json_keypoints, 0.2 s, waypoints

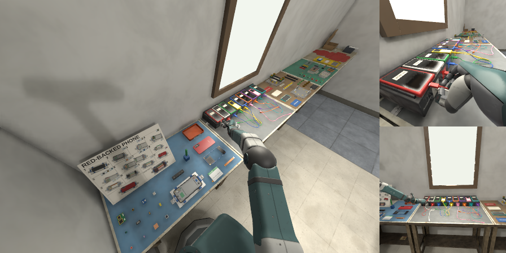R 616 596 57, -1 71 -70, 100 3 2, 0, tips 17 37 106, 19 57 108, 6 44 74. Base. Head 52 50. Camera -13 234 825, 40 51 -77, 79 -62 0
{"arm": {"points": [617.0, 510.9, 141.0, 606.2, 595.9, 56.4, 626.2, 596.4, 56.8], "thumb": [17.3, 36.9, 106.3], "index": [18.6, 56.8, 108.2], "middle": [6.3, 43.8, 74.0]}, "base": [0.0, 0.0, 0.000], "head": [0.908, 0.873]}

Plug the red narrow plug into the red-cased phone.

{"arm": {"points": [617.2, 513.5, 142.6, 605.9, 598.1, 57.6, 625.9, 598.7, 57.9], "thumb": [17.2, 37.4, 106.1], "index": [18.6, 57.0, 108.2], "middle": [6.2, 43.9, 74.1]}}
